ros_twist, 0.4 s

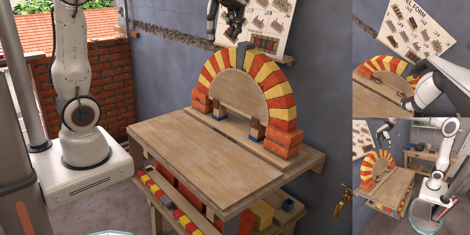R 645 -23 486, 3 -1 -100, 100 -2 3, 85, tips 21 13 177, 33 119 178, 9 120 178, -14 57 93, -30 56 84. Base. Camera -155 -823 709, 52 72 -46, 81 -58 -1

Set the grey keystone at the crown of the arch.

twist: {linear: {x: -0.068, y: 0.002, z: 0.005}, angular: {x: 0.00, y: 0.01, z: 0.02}}
gripper: {position: 0.085}
thumb: {thumb_x: 0.000, thumb_y: 0.000, thumb_z: 0.000}
index: {index_x: 0.000, index_y: 0.000, index_z: 0.000}
middle: {middle_x: 0.000, middle_y: 0.000, middle_z: 0.000}
ring: {ring_x: 0.000, ring_y: 0.000, ring_z: 0.000}
little: {little_x: 0.000, little_y: 0.000, little_z: 0.000}
cmd_vel: {linear: {x: 0.000, y: 0.000}, angular: {z: 0.000}}
